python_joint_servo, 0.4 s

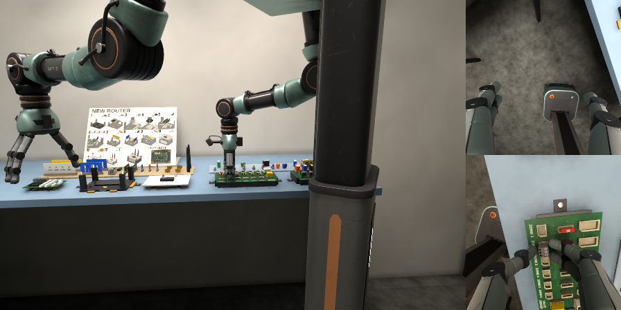R joints -18 2 97 0 -78 61, 311 -256 47, 2 -3 -100, 50 -86 4, 18, tips 0 -19 145, 12 16 147, -12 16 146. L joints 24 0 69 0 -93 90, 545 238 155, 0 0 -100, 0 -100 0, 126, tips 0 75 145, 12 -74 147, -12 -74 147. Torso joints 937. Base. Camera -186 606 334, 48 -85 -21, -87 -49 -1
right.servo_j([-0.312, 0.032, 1.690, -0.003, -1.354, 1.056])
right.gripper.move(0.018)
right.move_thumb(0.000, -0.019, 0.145)
right.move_index(0.012, 0.016, 0.147)
right.move_middle(-0.012, 0.016, 0.146)
left.servo_j([0.415, 0.000, 1.205, -0.001, -1.620, 1.571])
left.gripper.move(0.126)
left.move_thumb(0.000, 0.075, 0.145)
left.move_index(0.012, -0.074, 0.147)
left.move_middle(-0.012, -0.074, 0.147)
torso.move(0.937)
base.move(0.000, 0.000, 0.000)

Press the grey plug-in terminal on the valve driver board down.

right.servo_j([-0.317, 0.043, 1.713, 0.018, -1.374, 1.056])
right.gripper.move(0.020)
right.move_thumb(0.000, -0.020, 0.145)
right.move_index(0.012, 0.018, 0.147)
right.move_middle(-0.012, 0.018, 0.147)
